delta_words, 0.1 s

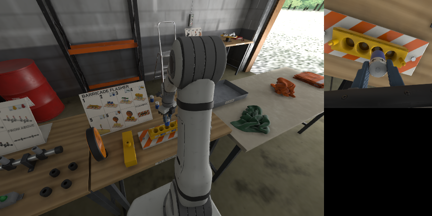R 34 560 531, 1 100 0, 70 -1 71, 32. Base. Camera 1558, 0 66 75, 100 0 0

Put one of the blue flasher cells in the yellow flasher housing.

R left 2 down 12 near 2 ccw 1 close 32 B500500500
